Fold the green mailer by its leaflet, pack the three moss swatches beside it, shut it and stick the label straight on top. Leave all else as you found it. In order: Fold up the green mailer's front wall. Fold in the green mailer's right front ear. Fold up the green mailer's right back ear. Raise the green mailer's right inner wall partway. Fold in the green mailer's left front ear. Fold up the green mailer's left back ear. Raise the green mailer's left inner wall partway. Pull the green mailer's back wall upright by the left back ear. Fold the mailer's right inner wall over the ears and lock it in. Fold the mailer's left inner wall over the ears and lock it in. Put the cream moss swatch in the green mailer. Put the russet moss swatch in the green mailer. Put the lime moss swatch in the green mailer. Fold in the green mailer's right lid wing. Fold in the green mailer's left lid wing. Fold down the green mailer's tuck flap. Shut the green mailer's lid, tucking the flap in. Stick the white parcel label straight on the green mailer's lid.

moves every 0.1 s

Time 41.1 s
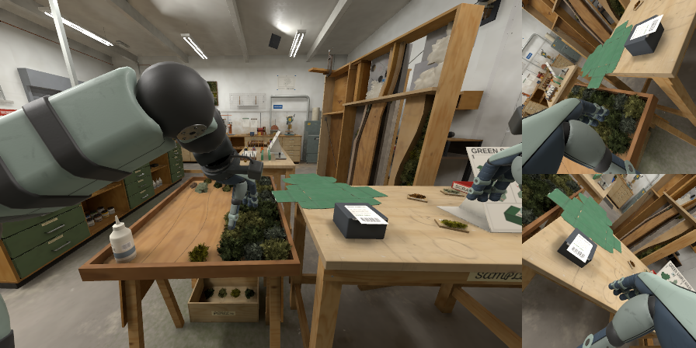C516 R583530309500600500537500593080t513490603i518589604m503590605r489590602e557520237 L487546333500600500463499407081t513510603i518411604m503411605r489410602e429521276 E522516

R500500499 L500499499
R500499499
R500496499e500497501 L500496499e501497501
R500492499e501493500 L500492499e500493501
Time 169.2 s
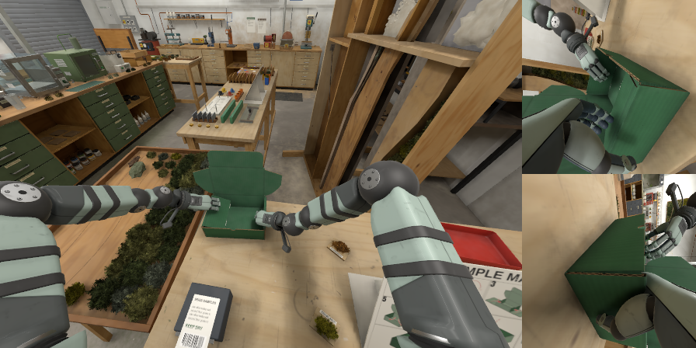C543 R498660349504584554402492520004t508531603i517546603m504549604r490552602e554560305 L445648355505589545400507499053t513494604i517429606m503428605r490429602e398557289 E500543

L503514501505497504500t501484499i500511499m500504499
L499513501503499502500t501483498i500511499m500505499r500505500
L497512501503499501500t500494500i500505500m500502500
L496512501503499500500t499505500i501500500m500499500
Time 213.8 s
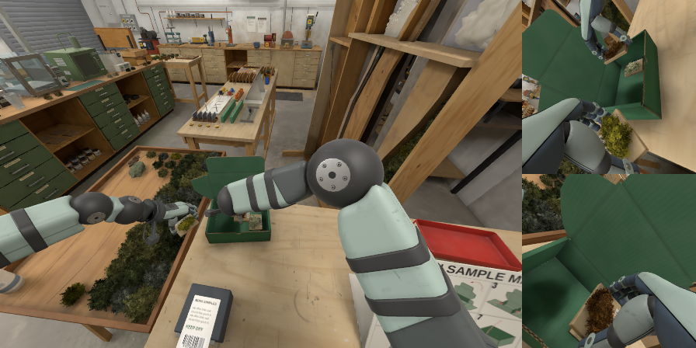C543 R476634342500600499498501600067t512498605i518578605m503578605r490578602e523542292 L432635330500600500433500425068t512501604i517421605m504421605r489421602e376561260 E500543

Rt501512501
hold
hold
hold
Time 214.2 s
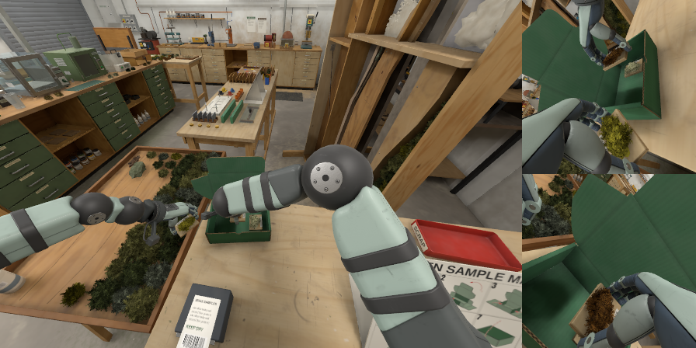C543 R474635342500600500496500600067t513498605i518578605m503578605r490578602e522544293 L432636330500600501433500425068t512501604i517421605m504421605r489421602e376562260 E500543

R501515510e502521511
R500530518e505541521
R501540517e506548521
R502540511e500541513
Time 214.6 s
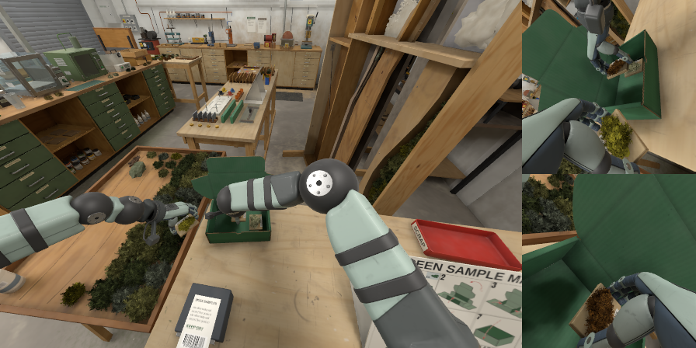C543 R473645348500600500496500600067t513498605i518578605m503578605r490578602e524556299 L432636331500600500433500425068t512501604i517421605m504421605r489421602e376562260 E500543

R502540504e495535507
R501537499e495533505
R501523497e498522503
R502508498e499511502
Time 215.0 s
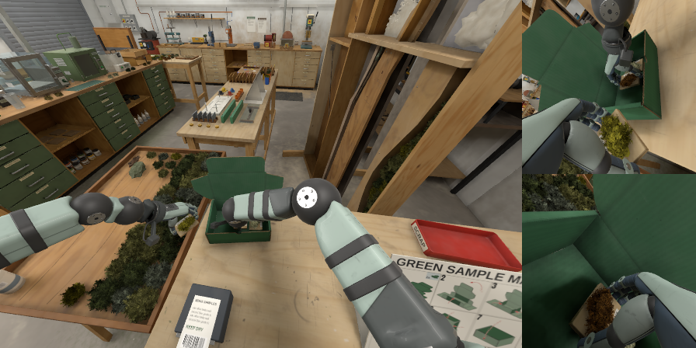C543 R473660349500600500496500600067t513498605i518578605m503578605r490578602e523569301 L432636330500600501433500425068t512501604i517421605m504421605r489421602e376562260 E500543

hold
R501499499
hold
R501501499 Lt499486500m499504500r501502500
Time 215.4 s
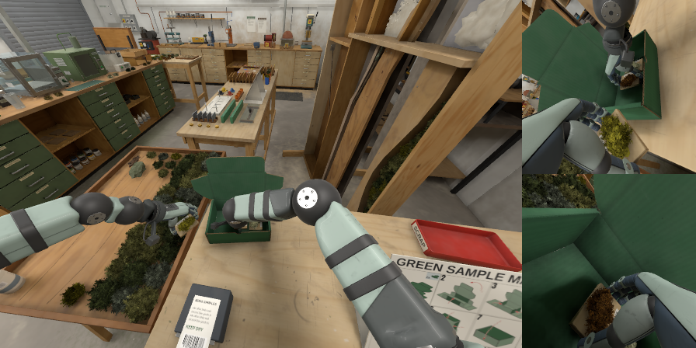C543 R473660349500600500496500600067t513498605i518578605m503578605r490578602e523569302 L432636330500600500433500425068t512501604i517421605m504421605r489421602e376562260 E500543

R501504499
R501505499
R501505499e500509501
R501504499e503511502
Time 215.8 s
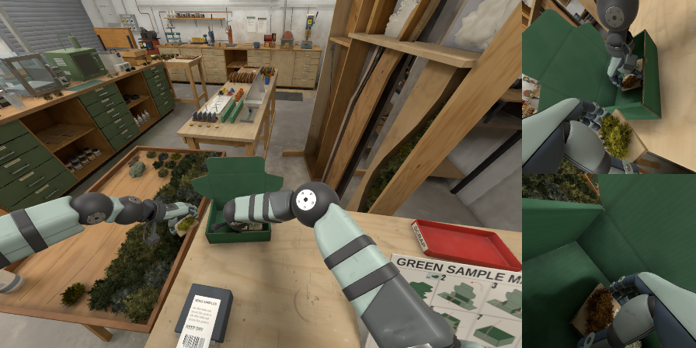C543 R474662349500600500496500600067t513498605i518578605m503578605r490578602e523571302 L432636330500600500433500425068t512501604i517421605m503421605r490421602e376561260 E500543

R502505498500500499500e502511501
R501505498
R501505499
R501499498
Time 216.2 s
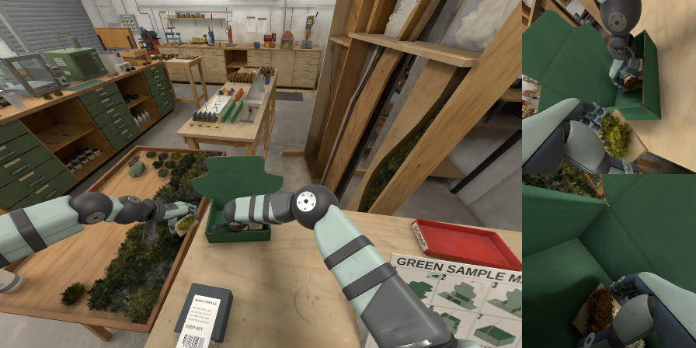C543 R474663349500600501496499600067t513498605i518578605m503578605r490578602e524573302 L432635331500600501433500425068t512501604i517421605m503421605r490421602e376561260 E500543

hold
hold
hold
R501499499
